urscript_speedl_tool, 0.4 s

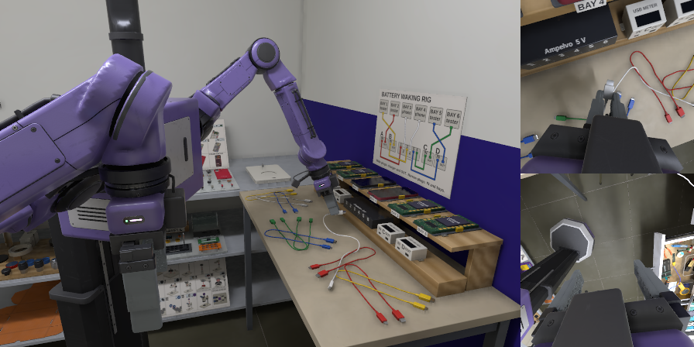R -129 241 332, 0 100 0, 21 0 -98, 94. L 243 453 1035, 38 92 -10, -25 0 -97, 16. Base. Camera 556, 0 30 95, 100 1 0

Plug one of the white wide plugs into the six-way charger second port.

speedl(in_tool([0.000, 0.000, 0.000, 0.00, 0.00, 0.00]), a=5) # right
rq_move(0) # right
speedl(in_tool([0.018, -0.174, 0.057, 0.37, 0.11, -0.76]), a=5) # left
rq_move(255) # left
set_base([0.000, 0.000, 0.000])
